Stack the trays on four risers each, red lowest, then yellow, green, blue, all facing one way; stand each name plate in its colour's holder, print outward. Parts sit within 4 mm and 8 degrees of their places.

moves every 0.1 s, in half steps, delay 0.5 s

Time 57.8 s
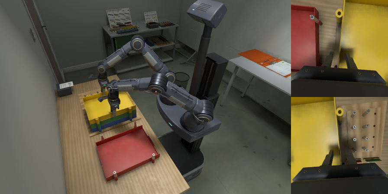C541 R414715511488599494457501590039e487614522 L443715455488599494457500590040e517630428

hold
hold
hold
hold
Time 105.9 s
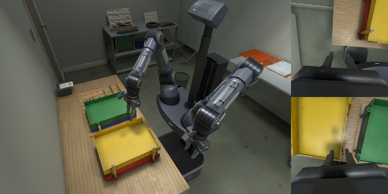C541 R474693440486598489439500579035e515597507 L553678358487599494457500590040e616597412

R442516594500510500500
R442518592500510500500
R441520596500512500500
R442520592502510501500
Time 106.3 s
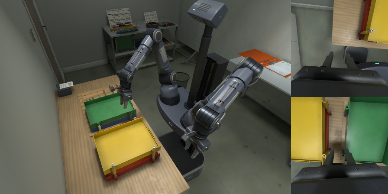C541 R461696460486598490446500584035e513597516 L553678358487599494457500590040e616597412

R442520592502510501500
R442522592499510502500
R442522594499512502500
R445524591502510501500
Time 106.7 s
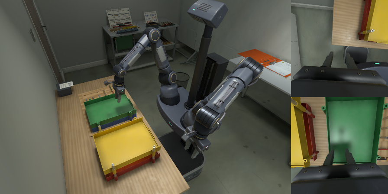C541 R448700480485599491453501588035e511599522 L553678358487599494457500590040e616597412

R444526593502510501500
R445526591500510500500
R445528591500512500500
R444530589499510502500
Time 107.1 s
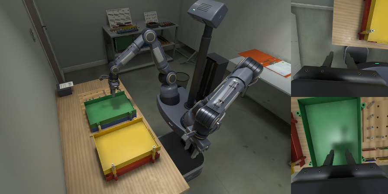C541 R435705499484598492459500591035e505602525 L553678358487599494457500590040e616597412

R445532587499510502500
R446538590502510501500
R448544586502510501500
R459544565499508502500
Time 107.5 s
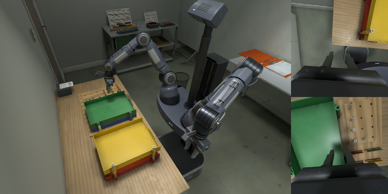C541 R423711519484599494467500594035e496608528 L553678358487599494457500590040e616597412

R472542547499506502500
R488524521
R498508505
hold
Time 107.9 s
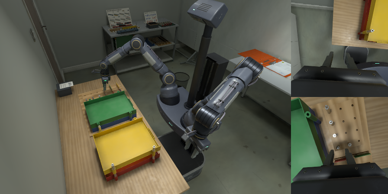C541 R411719537484599495473500596035e485618532 L553678358487599494457500590040e616597412

hold
hold
hold
hold
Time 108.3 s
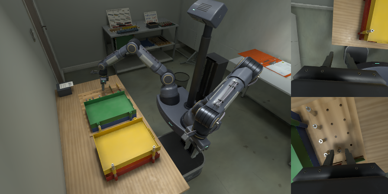C541 R407725543483598495476500597035e481623535 L553678358487599494457500590040e616597412

R503496497
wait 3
R502522501
R500544500
R500554500
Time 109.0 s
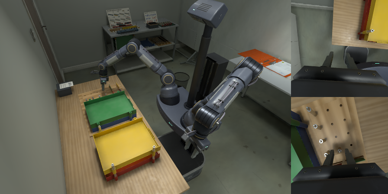C541 R407725543483598496476500597035e481623534 L553678358487599494457500590040e616597412

R502546501
R504528502
R502510501
hold
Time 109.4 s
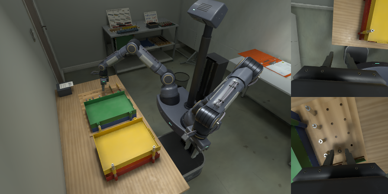C541 R407730543483598496476500597035e479625535 L553678358487599494457500590040e616597412

R503498499
R503498499500500500464
hold
hold
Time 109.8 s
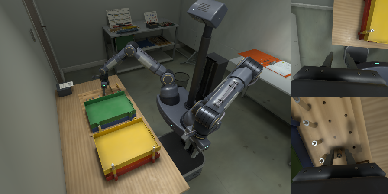C541 R407737543483598496476500597035e477629535 L553678358487599494457500590040e616597412

hold
hold
hold
hold
hold
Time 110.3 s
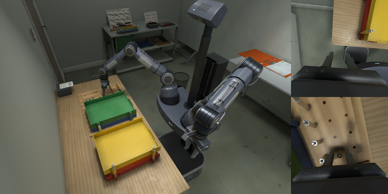C541 R407737543483598496476500597030e477629535 L553678358487599494457500590040e616597412

R502494501
R502474501
R504452495
R515426482500498500500
R529414465500494500500
